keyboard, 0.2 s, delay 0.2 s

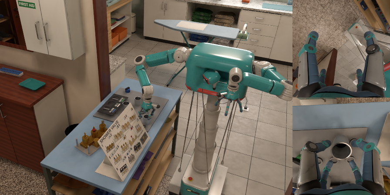R 32 1265 1672, -1 100 0, -94 -1 -34, 67, tips 0 -40 123, 40 0 123, 0 40 123, -40 0 123. L 503 958 1356, 0 100 0, -91 0 41, 126, tips 0 73 123, 73 0 123, 0 -73 123, -73 0 123. Base. Camera 1348, 1 55 83, 100 -2 0

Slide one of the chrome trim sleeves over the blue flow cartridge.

R> f2
